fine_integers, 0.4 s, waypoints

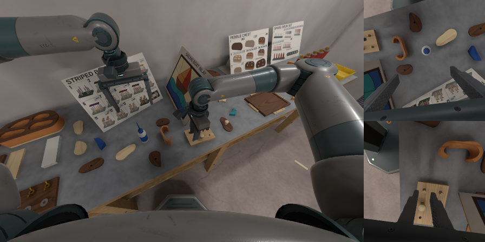R 442 -59 76, 0 0 -100, 94 35 0, 29. L 505 202 216, -1 0 -100, -34 94 0, 128. Base. Head 0 52. Camera 131 1 580, 62 0 -79, 0 -100 0
44230,-5862,7558,-17972,-25762,4,2900,50453,20165,21556,5338,-30901,38,12800,0,0,0,-5,9017

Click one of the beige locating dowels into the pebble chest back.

44254,-5875,3710,-17971,-25769,-6,2900,50484,20150,21546,5338,-30902,44,12800,1,-4,0,-10,9014
